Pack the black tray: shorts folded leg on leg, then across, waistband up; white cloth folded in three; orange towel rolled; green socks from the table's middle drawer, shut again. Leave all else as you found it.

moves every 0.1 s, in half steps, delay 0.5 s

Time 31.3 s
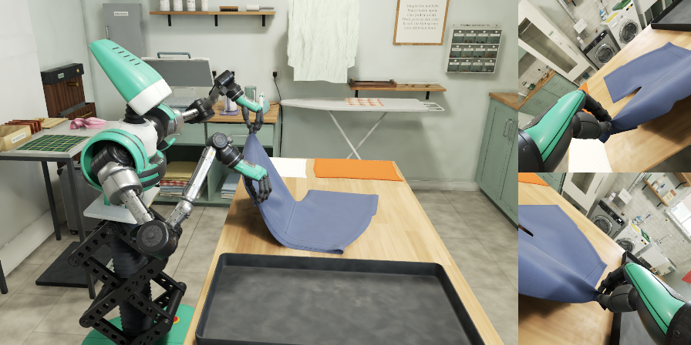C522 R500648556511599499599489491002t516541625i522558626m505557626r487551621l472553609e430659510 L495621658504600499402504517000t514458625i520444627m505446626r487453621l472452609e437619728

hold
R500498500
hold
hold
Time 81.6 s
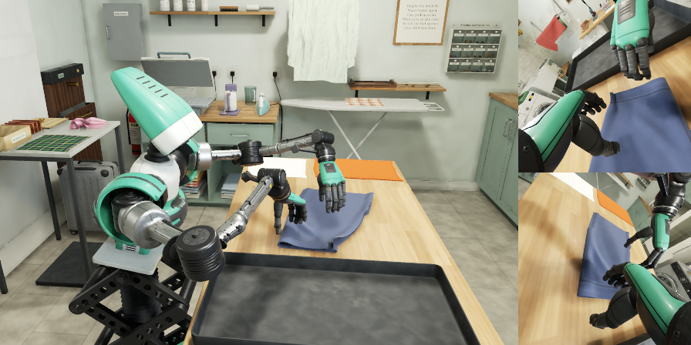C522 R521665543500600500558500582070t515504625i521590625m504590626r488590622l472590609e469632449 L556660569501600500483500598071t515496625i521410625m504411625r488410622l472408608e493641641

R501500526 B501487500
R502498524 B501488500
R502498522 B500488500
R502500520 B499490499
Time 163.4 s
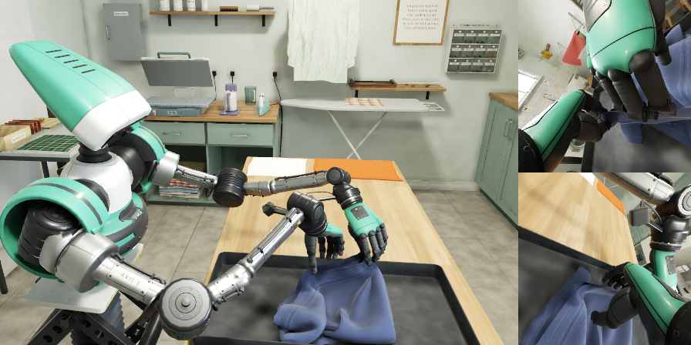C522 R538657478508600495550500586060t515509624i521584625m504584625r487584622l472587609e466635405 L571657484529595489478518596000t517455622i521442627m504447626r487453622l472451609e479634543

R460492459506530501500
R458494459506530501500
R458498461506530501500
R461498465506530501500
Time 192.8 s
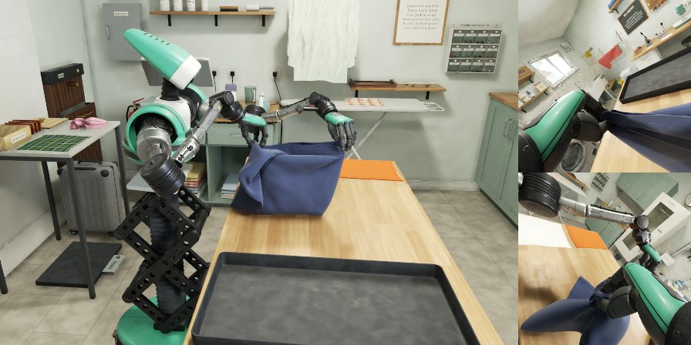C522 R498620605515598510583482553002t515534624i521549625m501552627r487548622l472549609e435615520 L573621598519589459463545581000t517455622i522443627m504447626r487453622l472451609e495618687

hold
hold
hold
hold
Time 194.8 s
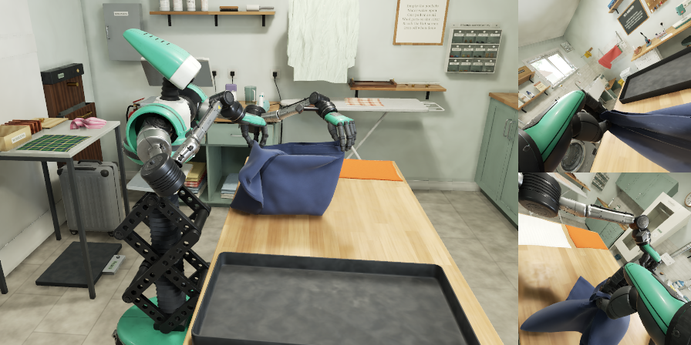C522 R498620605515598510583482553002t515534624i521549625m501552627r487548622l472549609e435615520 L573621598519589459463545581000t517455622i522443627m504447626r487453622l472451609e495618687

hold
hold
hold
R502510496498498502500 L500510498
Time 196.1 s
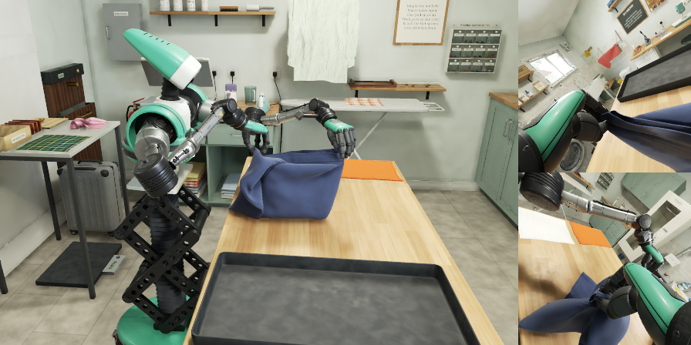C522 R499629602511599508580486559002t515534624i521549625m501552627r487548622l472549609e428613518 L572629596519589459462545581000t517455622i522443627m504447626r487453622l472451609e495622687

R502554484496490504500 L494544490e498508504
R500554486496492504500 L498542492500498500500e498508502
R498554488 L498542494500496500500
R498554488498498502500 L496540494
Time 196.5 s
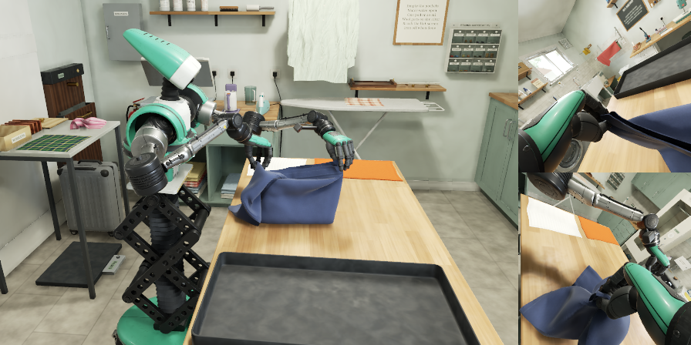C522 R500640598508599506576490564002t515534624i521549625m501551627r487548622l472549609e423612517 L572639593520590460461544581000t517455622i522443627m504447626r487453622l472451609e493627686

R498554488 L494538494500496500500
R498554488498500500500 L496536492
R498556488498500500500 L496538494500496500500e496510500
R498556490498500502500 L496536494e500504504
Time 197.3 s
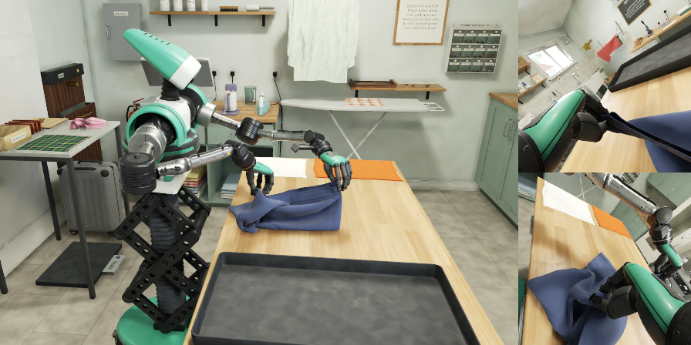C522 R500662592504600504571494570002t515534624i521549625m501551627r488547622l472549609e419612517 L570657590520590461458544579000t517455622i522443627m504447626r487453622l472451609e491632686

R500516498 L498508500
R500506500 L498502500
hold
hold
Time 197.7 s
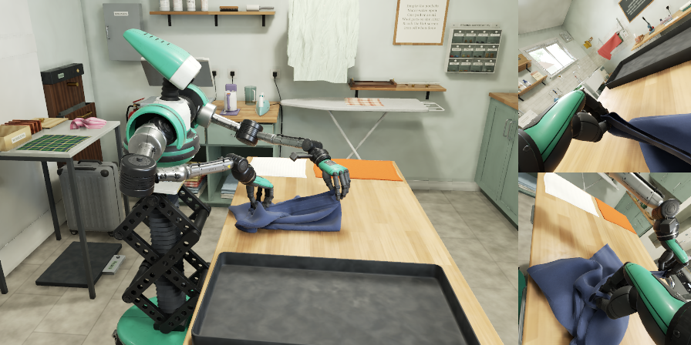C522 R499674590502600503571496570002t515534624i521549625m501551627r488547621l472549609e419615517 L569664589521590462456544578000t517455622i522443627m504447626r487453622l472451609e491634686

hold
hold
hold
L502498502
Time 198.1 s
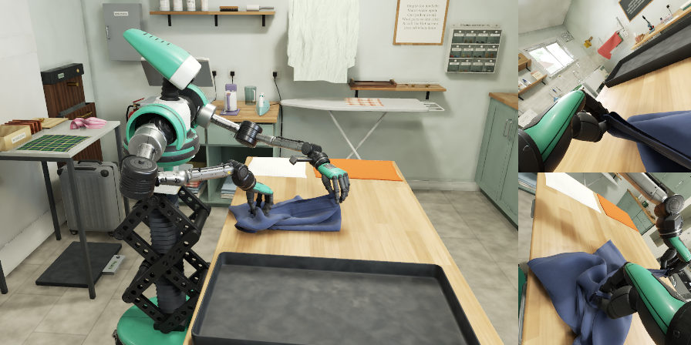C522 R499676590503600502571496570002t515534624i521549625m501551627r488547621l472549609e419615517 L569666589521590462456544578000t517455622i522443627m504447626r487453622l472451609e491635686

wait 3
R500498500t504534486i497481491m504488494
R500496500t502523491i499491495m503495496r500504500l499506501
Rt500504498i500509501m501511500r499517502l499513501
Rt499491500i500517500m500513499r499520501l500519501
Rt499488500i499516500m501515498r500514500l501514500
Rt499486501i498515499m501511499r501508499
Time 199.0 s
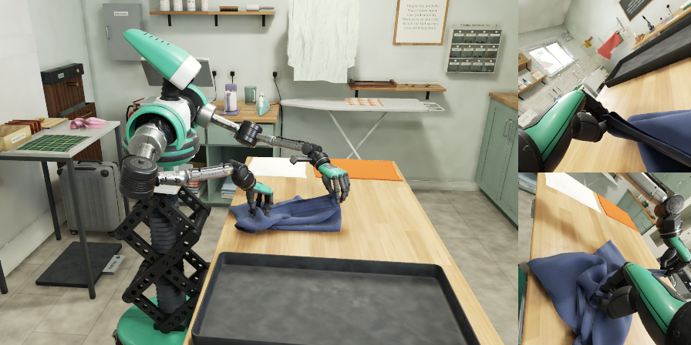C522 R499676590503600502571496570002t515534624i521549625m501551627r488547621l472549609e419615517 L569665589521590462456544578000t517455622i522443627m504447626r487453622l472451609e491635686

Rt500494500i499506499m500505499r501504499l501505499
Rt500499500i500501499m500501500
Rt500502500i500499500
Rt500503500i500501500r500499500l500499500
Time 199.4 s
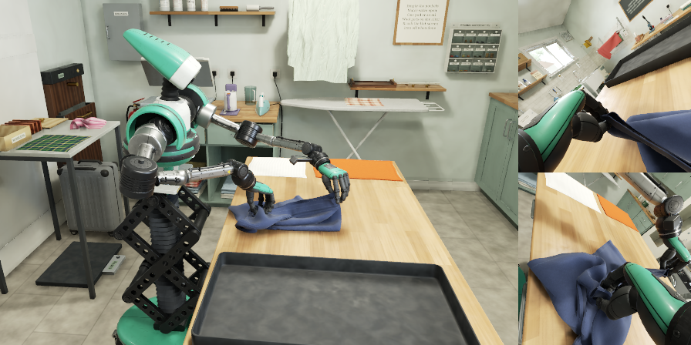C522 R499676590503600502571496570021t515528624i522564626m504565626r487566622l472567610e419615517 L569665589521590462456544578000t517455622i522443627m504447626r487453622l472451609e491635686

Rt500507499i500499500r500497500l500497500
Rt501510498i500497499m500498499
Rl500498500
Rm500498500r500498500
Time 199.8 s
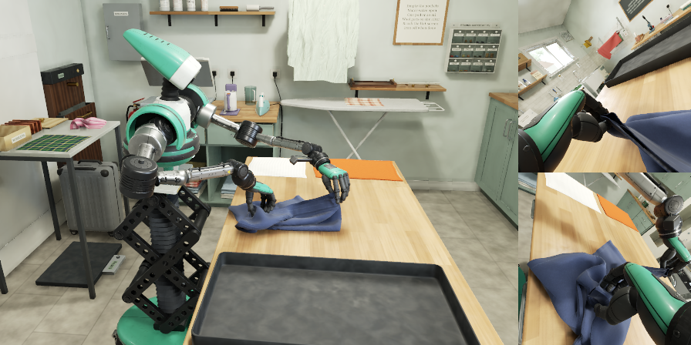C522 R499676590503600502571496570031t515524624i521570625m504570625r488569621l472571609e419615517 L569665589521590462456544578000t517455622i522443627m504447626r487453622l472451609e491635686

Rt500500501l500499500
Rt500498501i500500501m500500501l500499500
Rt499497501r500498500l500498500
R500500502l500498500
Rm500499500r500498500l500498500
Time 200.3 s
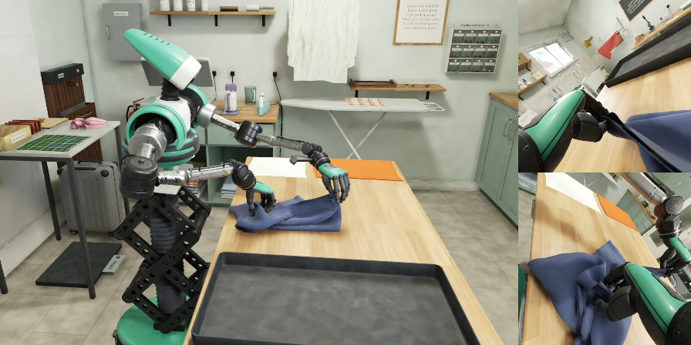C522 R499676590503600502571496570020t516533622i521568624m504568624r488566621l472568609e419615517 L569665589521590462456544578000t517455622i522443627m504447626r487453622l472451609e491635686

hold
Rt500499500
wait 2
R500490500i500501500
R500482500
R500476500
R500478500
R498486500t500499500
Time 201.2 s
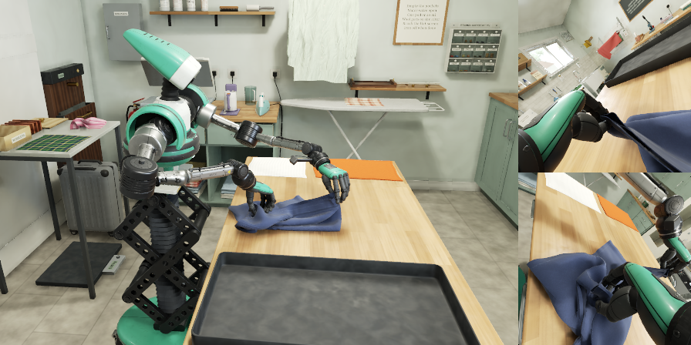C522 R499676590503600502571496570024t515529624i521568625m504567625r488563621l472565609e419616517 L569665589521590462456544578000t517455622i522443627m504447626r487453622l472451609e491635686

hold
hold
hold
R500498502t500503500i500498500
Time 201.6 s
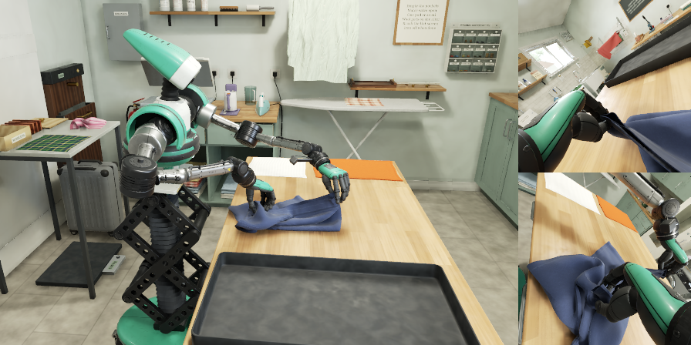C522 R500673590503600502571496570024t515529624i521569625m504567625r488563621l472565609e419615517 L569665589521590462456544578000t517455622i522443627m504447626r487453622l472451609e491635686

R498498504t501512497i500493499m500497499
R498498504t502523493i500488497m500494498
R498498502t503529488i500485495m500492497r500499500l500499500
Ri499488496m500493498r500498500l500498500
Rt502517492m500494498r500497500l500497500
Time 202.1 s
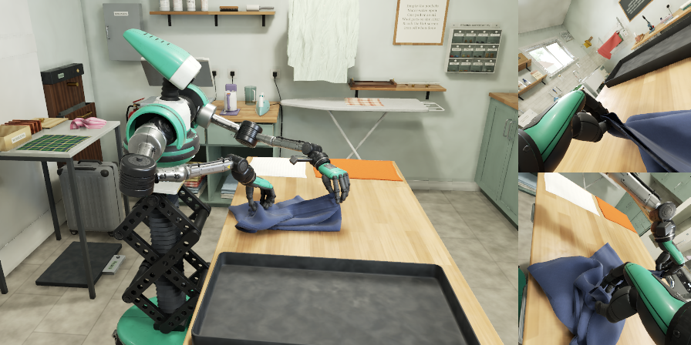C522 R499672590503600502571497570025t515528624i521568625m504567625r488563621l472565609e419614517 L569665589521590462456544578000t517455622i522443627m504447626r487453622l472451609e491635686

Ri499488496
Rt503517492i500487496m500494498r500498500l500498500
Rt503518492i500486496r500498500l500498500
Rm500493498
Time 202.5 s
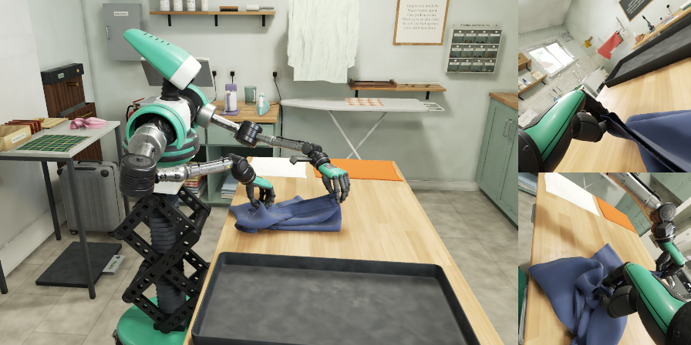C522 R499671591503600502571496570002t516544620i520561624m504561623r488561621l472563609e419614517 L569665589521590462456544578000t517455622i522443627m504447626r487453622l472451609e491635686

Rt503519491r500498500l500498500
Ri500485495m500492498r500498500
Rt503520490i499484494r500498500l500498500
Ri499484494m501492497
Ri499484494m501492497r500498500
Rt503521490
R500488502 L500488504
R500474504m500492497l501499500 L502476508
R500458508502500498500i499483494m500491497 L504458514
R500448512t503521489 L506448518500502500500
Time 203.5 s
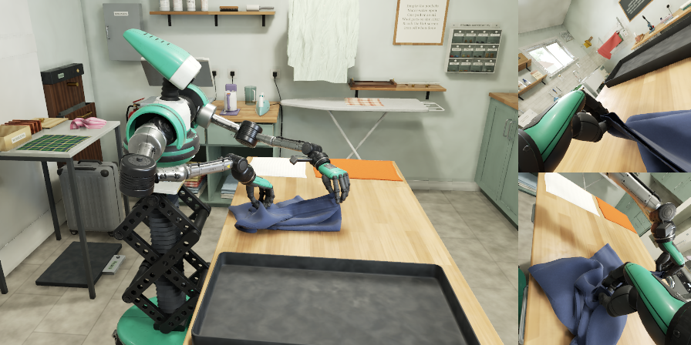C522 R499671591503600502571496570001t516544621i520561625m504560625r488557622l472558609e419614517 L569665589521590462456544578000t517455622i522443627m504447626r487453622l472451609e491635686

R500442514502500498500r500499500l500499500 L506444520500504500500
R500440516502500498500t503522489i500482493m501491496 L506444520500504500500
R502442518504500498500 L506446520
R502442518504500498500r500499500 L506448520500502500500
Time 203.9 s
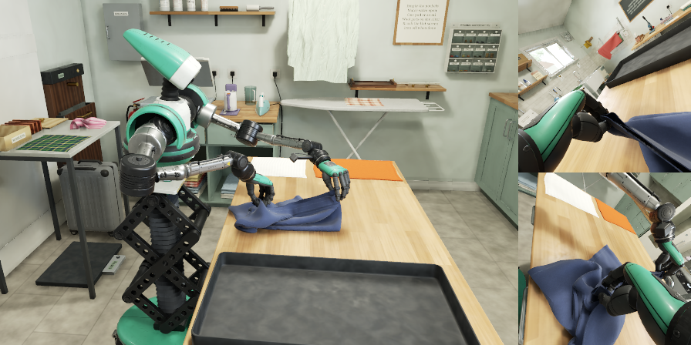C522 R499668591503600502571496570001t516545621i521561625m504560625r488556622l472558609e419613517 L570662590521590462456544578000t517455622i522443627m504447626r487453622l472451609e491634687

R502444520m500490496l500499500 L506450522
R500444522502502498500 L506450524
R500446526504502496500 L506450524
R500446528 L504452522e506476518
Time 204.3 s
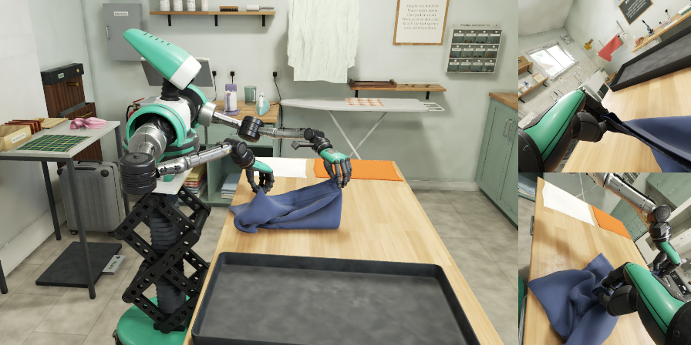C522 R499655594505600504571494570001t516545621i521561625m504560625r488555622l473557609e420612517 L571650594521590461458544579000t517455622i522443627m504447626r487453622l472451609e493629691

R500448530502500498500 L504454524e506476518
R500448532502500498500 L504454524e504480516
R500448534504502496500e546510513 L504456524498500500500e504484516
R499450536 L506456524
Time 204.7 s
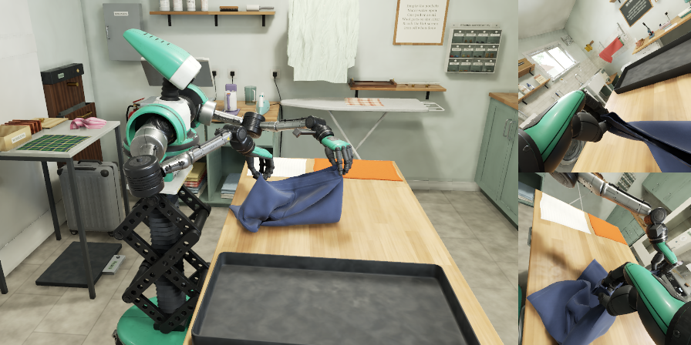C522 R500644599507600506572491569001t516545621i522561625m504560625r488554622l473556609e424615517 L572640599520590461458544580000t517455622i522443627m504447626r487453622l472451609e495626694

R499450538502502496500 L504458526
R497452540502500496500 L504458528
R497452542504500496500 L504460528
R497454544 L504462526
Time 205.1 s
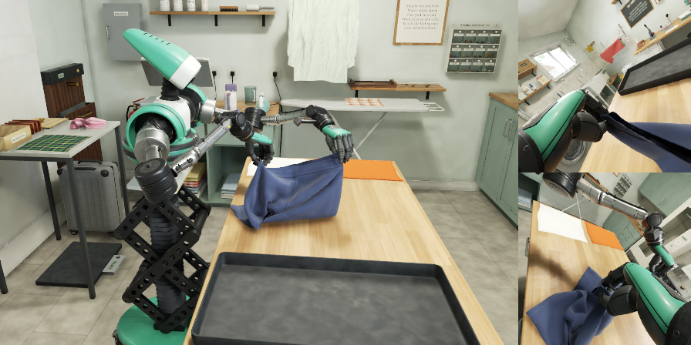C522 R500635604508599508572489569001t516545621i522561625m504560625r488554622l473556609e431618519 L573632603520590461458544579000t517455622i522443627m504447626r487453622l472451609e496622696

R499462538502502498500 L504468522500500498500
R500472528 L502478518
R498484516502500498500 L500488510
R498492506
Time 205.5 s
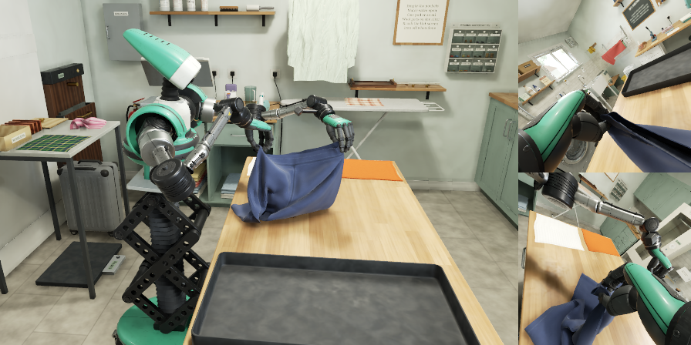C522 R500624613512599510572485567001t516545621i522561625m504560626r488554622l473556609e445620524 L574623609521589460458545579000t517455622i522443627m504447626r487453622l472451609e496618700

hold
hold
hold
hold
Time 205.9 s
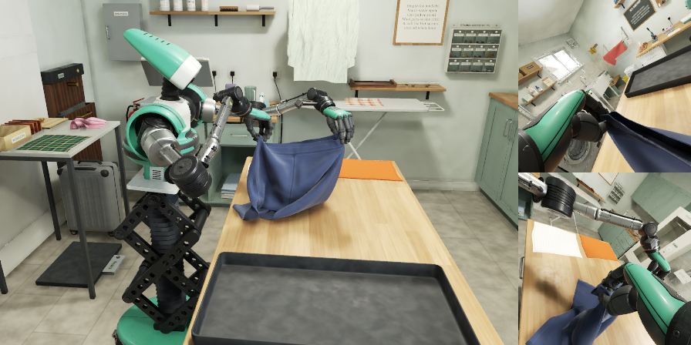C522 R500618619513599511573483567001t516545621i522561625m504560626r488554622l473556609e453619529 L574618613521589460459545579000t517455622i522443627m504447626r487453622l472451609e497617702

R498498502 L500496502
R498486504 L500486504
R498474506502500498500 L500472506
R498458510 L500456510498500500500
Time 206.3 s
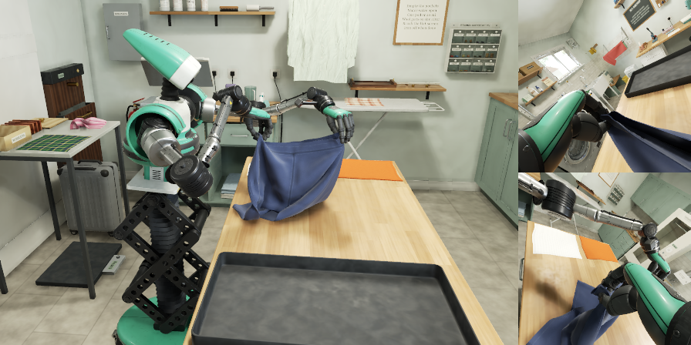C522 R500618619513598512572483567001t516545621i522561625m504560626r488554622l473556609e453619529 L574618612521589460459545579000t517455622i522443627m504447626r487453622l472451609e497617702

R498448514502500496500 L500446514498498500500
R498442518504500496500 L500444518
R498442520504500496500 L500444520
R498442520504500496500 L500444520500498500500
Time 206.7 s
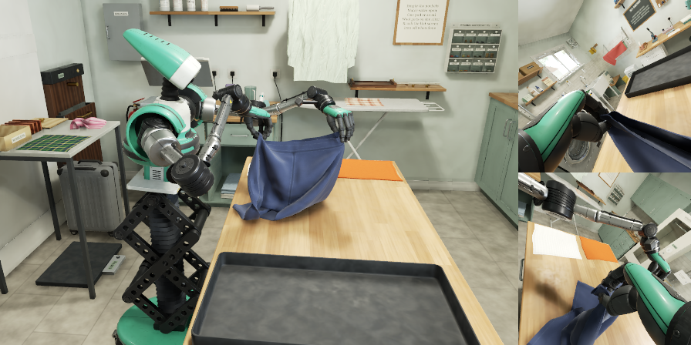C522 R500616620513598512572482567001t516545621i522561625m504560626r488554622l473556609e455618529 L574616613521589460459545579000t517455622i522443627m504447626r487453622l472451609e497615702

R498444520504500494500 L500442520
R498446520 L500444520
R498446520504500496500 L500444520498498500500
R496446522504500496500 L500444522e498464506
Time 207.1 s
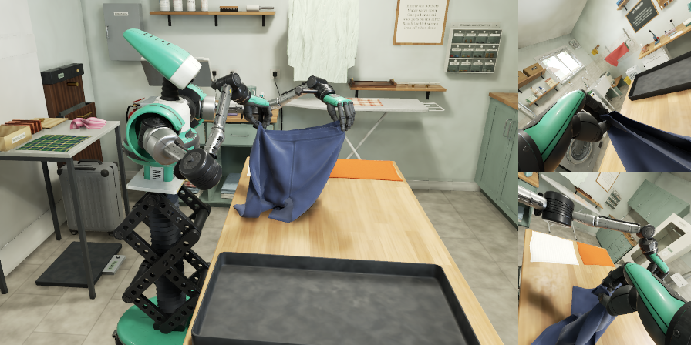C522 R500605623515598515572479566001t516545621i522561625m504560626r488554622l473556609e461614533 L574605616521589460458546578000t517455622i522443627m504447626r487453622l472451609e497610702

R496444524504500494500 L500446524
R496446524504500494500 L500446524500498498500
R496446524 L500446524
R496444524504500496500 L500442524498496498500
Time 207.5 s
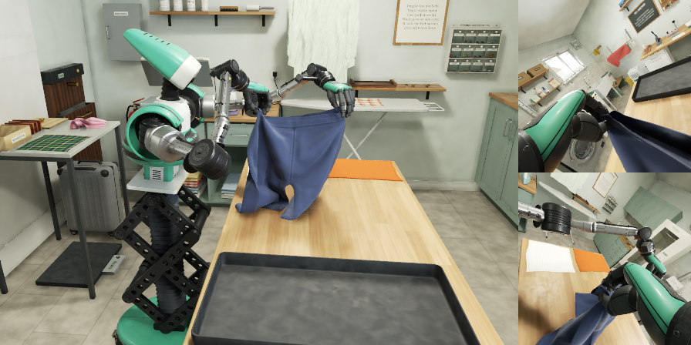C522 R499595626518597517571476566001t516545621i522561625m504560626r488554622l473556609e466610537 L575595620522589460457546578000t517455622i522443627m504447626r487453622l472451609e497605702

R498440524504500496500 L498440524
R496438526504500494500 L498438526498496498500
R496438528504500494500 L496436528498496498500
R494442530504500494500 L496442530
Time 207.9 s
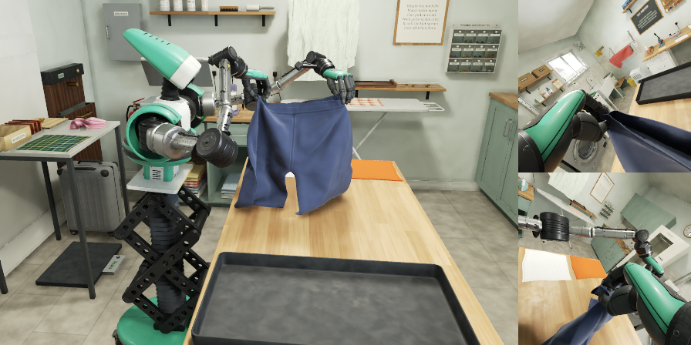C522 R499583632521596520570471565001t516545621i522561625m504560626r488554622l473556609e472601544 L575583625523588459457547577000t517455622i522443627m504447626r487453622l472451609e497597703

R496448530504500496500 L496448530498496498500
R496460532504500496500 L498460532
R497472536504500496500 L499470538498496500500
R499482544504500496500 L499482544
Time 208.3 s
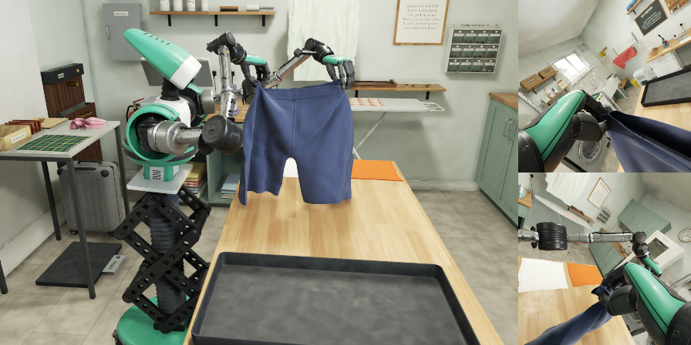C522 R499571637524594522569467564001t516545621i522561625m504560626r488554622l473556609e475593551 L575571630525587458455549575000t517455622i522443627m504447626r487453622l472451609e495590703

R501488548e506474532 L501488550
R501494556 L501494556
R501494558 L501494558
R499496550 L501496550
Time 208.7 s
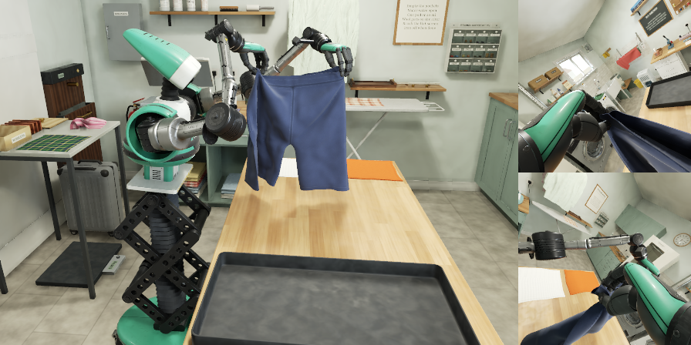C522 R498562644527593525568464563001t516545621i522561625m504560626r488554622l473556609e477586557 L574562637526587458454550573000t517455622i522443627m504447626r487453622l472451609e494585704

R499498536 L501498536
R500498518 L500498518
hold
hold
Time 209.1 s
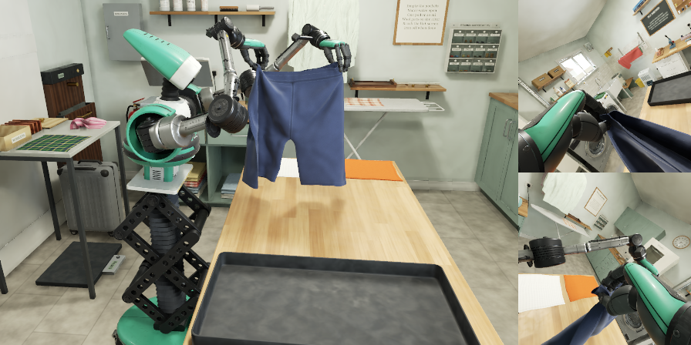C522 R499561654527593525568463563001t516545621i522561625m504560626r488554622l473556609e478582564 L574561648527587458453550573000t517455622i522443627m504447626r487453622l472451609e494586709

hold
hold
hold
hold
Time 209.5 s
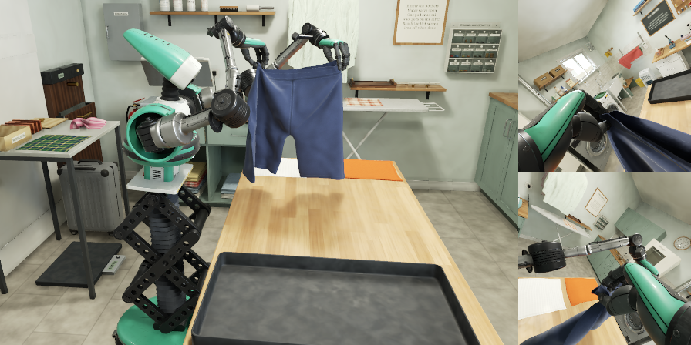C522 R499561660527593526568463563001t516545621i522561625m504560626r488554622l473556609e479580568 L575560653527587458453550573000t517455622i522443627m504447626r487453622l472451609e493586711

hold
hold
hold
hold
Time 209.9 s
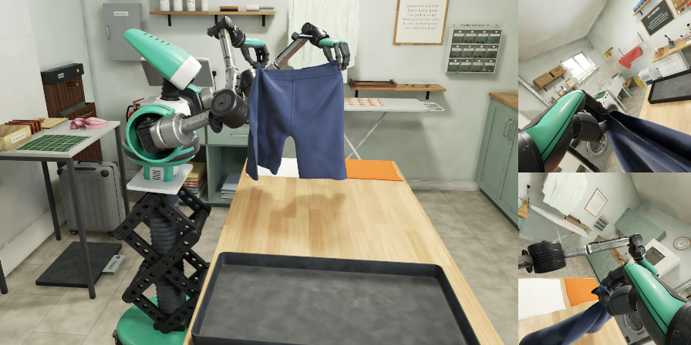C522 R499561659527593526568462563001t516545621i522561625m504560626r488554622l473556609e479580568 L575560653527587458453550573000t517455622i522443627m504447626r487453622l472451609e493586711

hold
hold
hold
hold
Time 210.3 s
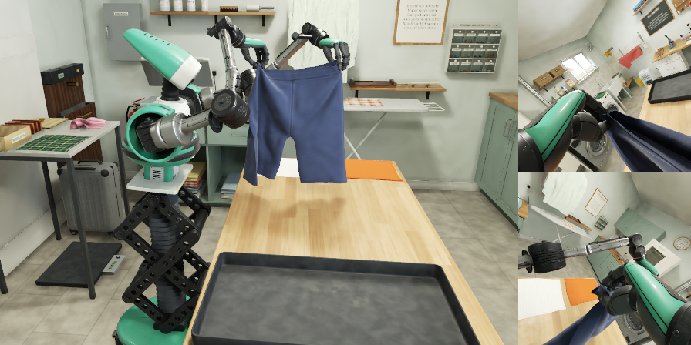C522 R499561659527593526568462563001t516545621i522561625m504560626r488554622l473556609e479580568 L575560652527587458453550573000t517455622i522443627m504447626r487453622l472451609e493586711

hold
hold
hold
hold
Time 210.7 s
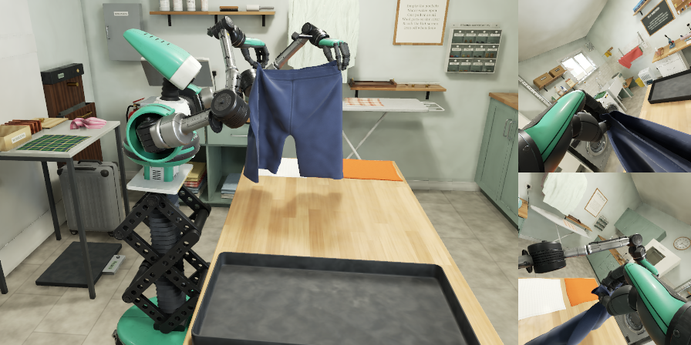C522 R499561659527593526568462563001t516545621i522561625m504560626r488554622l473556609e479580568 L575560653527587458453550573000t517455622i522443627m504447626r487453622l472451609e493586711

hold
hold
hold
hold
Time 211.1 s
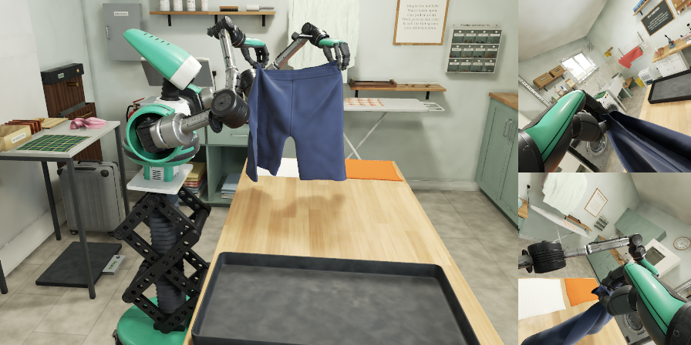C522 R499561659527593526568462563001t516545621i522561625m504560626r488554622l473556609e479580568 L575560653527587458453550573000t517455622i522443627m504447626r487453622l472451609e493586711

hold
hold
hold
hold
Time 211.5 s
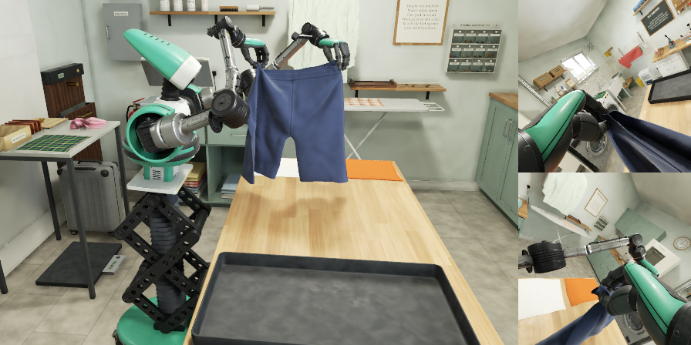C522 R499561659527593526568462563001t516545621i522561625m504560626r488554622l473556609e479580568 L575560653527587458453550573000t517455622i522443627m504447626r487453622l472451609e493586711

hold
hold
hold
hold
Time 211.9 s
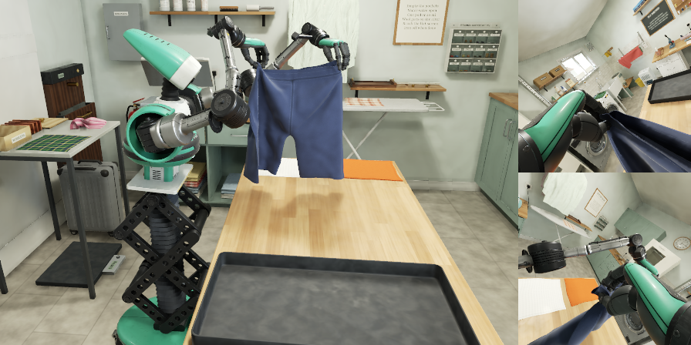C522 R499561659527593526568462563001t516545621i522561625m504560626r488554622l473556609e479580568 L575560653527587458453550573000t517455622i522443627m504447626r487453622l472451609e493586711

hold
hold
hold
hold
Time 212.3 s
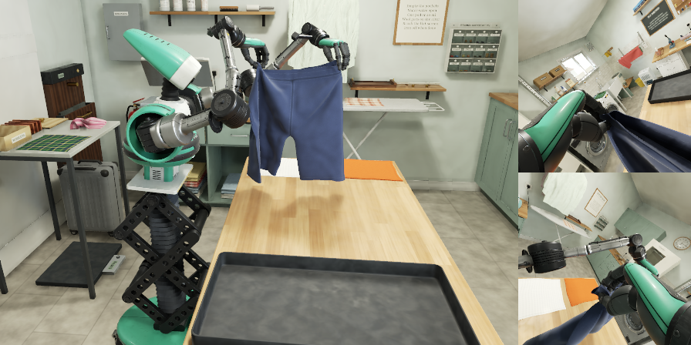C522 R499561659527593526568462563001t516545621i522561625m504560626r488554622l473556609e479580568 L575560653527587458453550573000t517455622i522443627m504447626r487453622l472451609e493586711

hold
hold
hold
hold
